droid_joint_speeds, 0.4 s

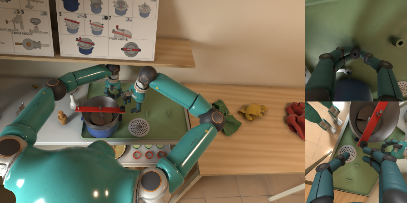R joints 96 58 -61 110 -74 85 -150, 412 -73 216, 0 26 -97, 72 68 18, 31, tips 0 -25 146, 12 24 147, -12 23 146. L joints 89 24 -71 51 -97 85 -42, 590 64 24, 1 1 -100, 6 -100 -1, 16, tips 0 16 145, 12 -17 146, -12 -16 147. Torso joints 475. Base. Camera -162 -180 1033, 61 1 -79, 18 -98 13

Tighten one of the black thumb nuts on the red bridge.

[0.26, -0.51, -0.22, -0.32, -0.16, 0.39, -0.47, 0.76, 0.000, 0.000, 0.000, 0.000, 0.000, 0.000, 0.000, 0.000, 0.000, -0.04, 0.41, -0.03, 0.93, -0.28, -0.07, 1.14, 1.00, 0.000, 0.000, 0.000, 0.000, 0.000, 0.000, 0.000, 0.000, 0.000, 0.000, 0.000, 0.000, 0.000]
